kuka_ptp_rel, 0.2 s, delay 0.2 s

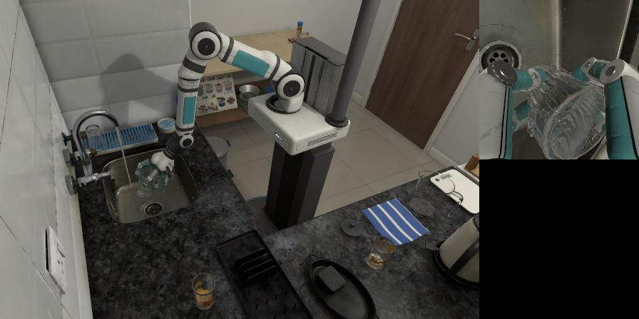R joints 18 56 116 -18 -36 59, 627 -133 820, 69 -3 -72, 38 -83 40, 62, tips 0 -38 146, 38 -14 145, 24 34 145, -22 30 147, -38 -14 145. Torso joints 763. Base. Camera 797 886 1804, -39 -64 -66, -87 49 5

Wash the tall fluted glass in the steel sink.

PTP_REL {A1 1.45, A2 -1.74, A3 1.54, A4 -3.60, A5 -0.52, A6 -14.83}
GRIP(46.9)
